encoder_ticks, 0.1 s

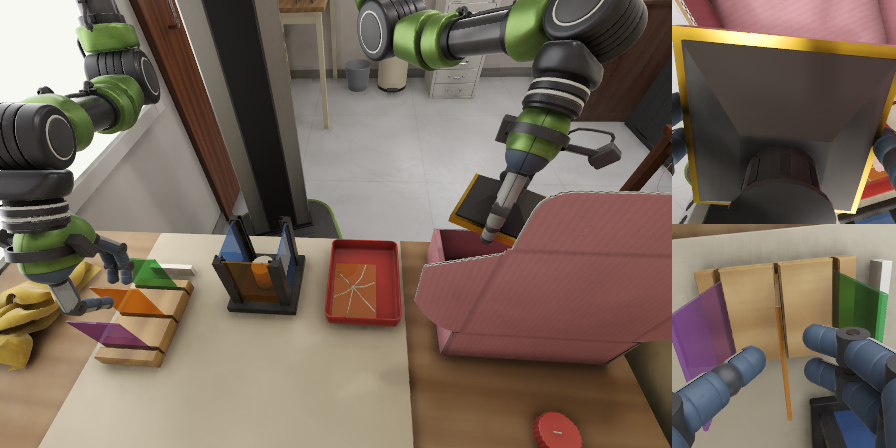R joints 3 13 97 -10 -75 -163, 592 -262 132, -7 3 -100, -94 34 7, 22, tips 0 -20 145, 12 20 146, -12 19 146. L joints 16 32 79 36 -92 121, 670 325 201, -1 0 -100, 64 -77 0, 107, tips 0 62 146, 12 -63 147, -12 -63 147. Torso joints 695. Base. Camera 936 15 547, -66 15 -74, 26 96 -4
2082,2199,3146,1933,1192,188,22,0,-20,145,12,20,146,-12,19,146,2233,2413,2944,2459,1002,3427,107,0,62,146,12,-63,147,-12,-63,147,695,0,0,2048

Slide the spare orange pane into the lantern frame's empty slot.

2082,2195,3132,1933,1210,190,17,0,-16,144,12,15,145,-12,14,145,2233,2414,2945,2459,1001,3428,92,0,43,148,12,-46,149,-12,-46,149,695,0,0,2048
